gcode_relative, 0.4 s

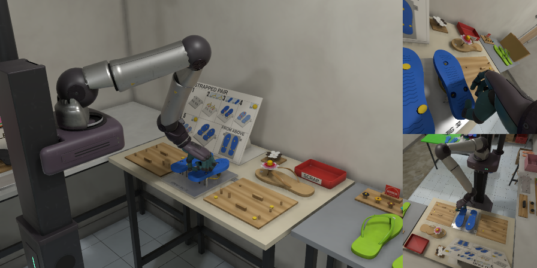R 476 -56 63, 0 0 -100, 62 -79 0, 14, tips 17 26 106, 18 68 107, 6 44 74, -10 40 66, -22 39 59. Base. Camera -463 -1082 800, 63 68 -38, 73 -69 -3

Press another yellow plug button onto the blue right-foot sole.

G91 G1 X-12.3 Y-63.1 Z-22.0 A0.1 B0.0 C-8.6 S14.6
